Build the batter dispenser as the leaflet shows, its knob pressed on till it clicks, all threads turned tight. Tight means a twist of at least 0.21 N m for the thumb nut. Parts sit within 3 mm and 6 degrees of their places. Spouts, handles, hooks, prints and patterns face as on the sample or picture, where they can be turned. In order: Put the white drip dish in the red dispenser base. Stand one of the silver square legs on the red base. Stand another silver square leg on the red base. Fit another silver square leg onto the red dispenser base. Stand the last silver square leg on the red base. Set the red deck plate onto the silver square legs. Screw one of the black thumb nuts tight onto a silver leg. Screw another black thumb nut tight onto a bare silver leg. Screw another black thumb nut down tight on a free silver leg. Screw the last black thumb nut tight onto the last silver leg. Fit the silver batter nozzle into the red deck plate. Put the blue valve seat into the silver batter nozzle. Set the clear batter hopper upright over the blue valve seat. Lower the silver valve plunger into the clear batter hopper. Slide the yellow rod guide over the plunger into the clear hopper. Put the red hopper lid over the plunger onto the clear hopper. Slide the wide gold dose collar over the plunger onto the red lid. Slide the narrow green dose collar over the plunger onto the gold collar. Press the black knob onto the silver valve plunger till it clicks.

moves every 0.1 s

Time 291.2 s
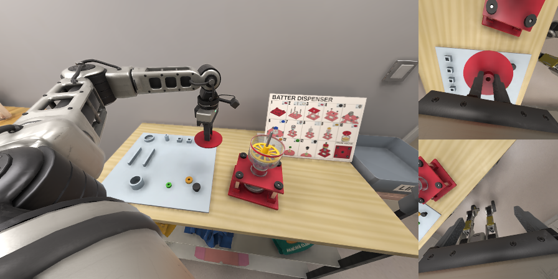C540 R584553260500600500578500437110e614508195 L498583350500600500473500404022e429527329 E539539

L538465491
L538466491
L539466491
L539466491e538480503
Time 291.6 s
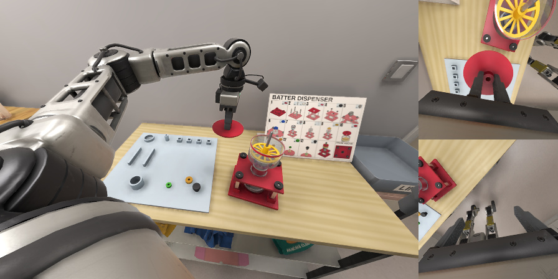C540 R584553260500600500578500437110e614508195 L517566346500600500473500404022e445521333 E539539

L539468491
L538471491
L535476491
L525486494
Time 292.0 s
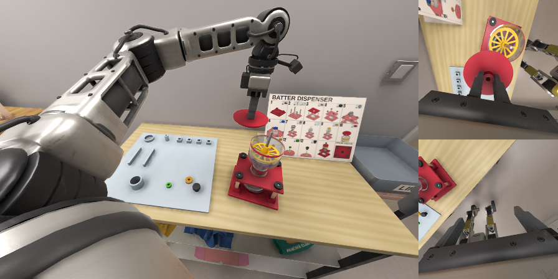C540 R584553260500600500578500437110e614509195 L532555342500600500473500404022e462514332 E539539

L514495497
L505500499
L501502500
L500502500
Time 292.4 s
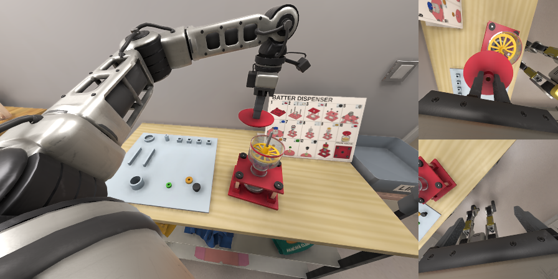C540 R584553260500600500578500437110e614509195 L536554342500600500473500404022e466513331 E539539

hold
L500501500
hold
hold
hold
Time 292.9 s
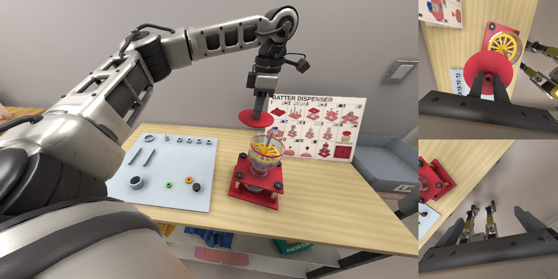C540 R584553260500600500578500437110e614509195 L536555342500600500473500404022e466513332 E539539

L505500494
L510500488
L515500482
L518501479
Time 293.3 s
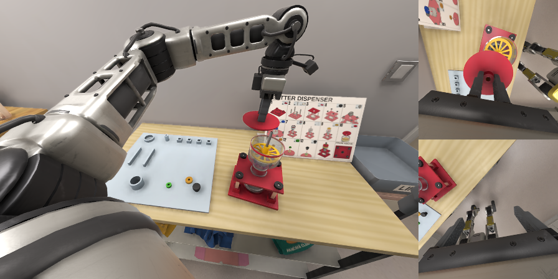C540 R584553260500600500578500437110e614509195 L540555337500600500473500404022e469513331 E539539

L517503480
L514503483500500499500
L508504489
L503506496
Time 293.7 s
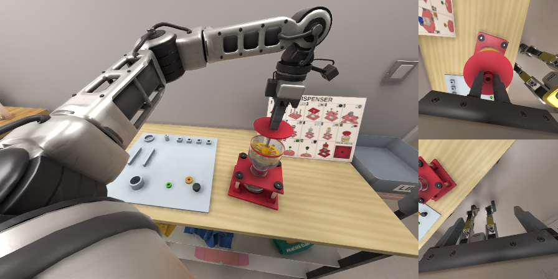C540 R584553260500600500578500437110e614509195 L546556330501600500473500404022e474513330 E539539

L501506500
L500507500
L500511500
L500515500
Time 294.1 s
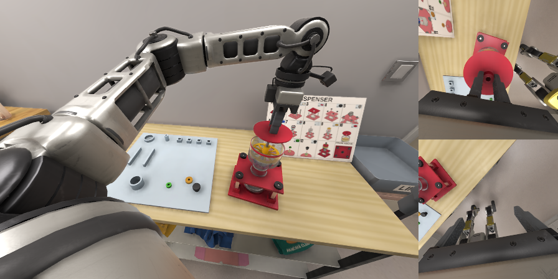C540 R584553260500600500578500437110e614509195 L546560329501600500473500404022e474515330 E539539

L500517500
L500519500
L500519500e499505501
L500517500
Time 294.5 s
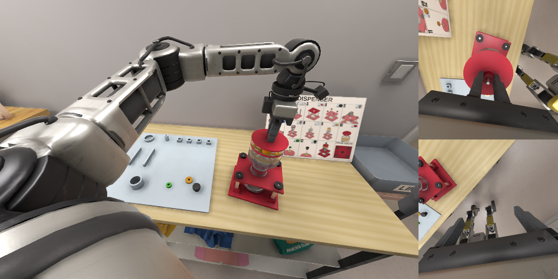C540 R584553260500600500578500437110e614509195 L546568329501600500473500404022e474518331 E539539

L500512500
L500509500
hold
L500501500
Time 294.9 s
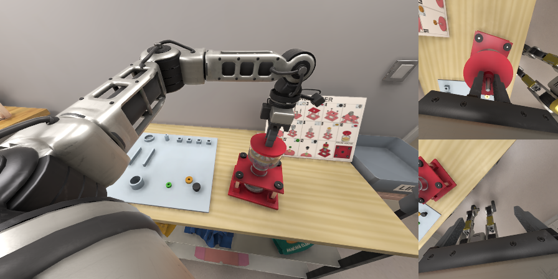C539 R584552260500600500578500437110e614508195 L546572329501600500473500404022e474519332 E539539

hold
hold
L500501500500500500517
hold
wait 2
